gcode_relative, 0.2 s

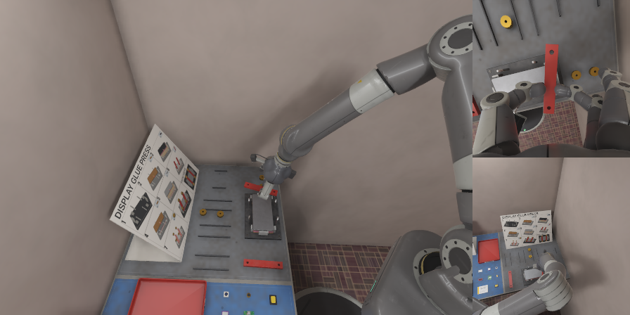R 578 -73 93, 24 11 -97, 44 -90 1, 14, tips 0 -22 158, 30 95 176, 0 16 160, -30 99 175. Base. Camera 274 421 810, 49 -53 -70, -72 -70 3

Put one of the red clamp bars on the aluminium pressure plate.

G91 G1 X-14.1 Y7.3 Z-0.8 A0.2 B0.1 C10.5 S0.0
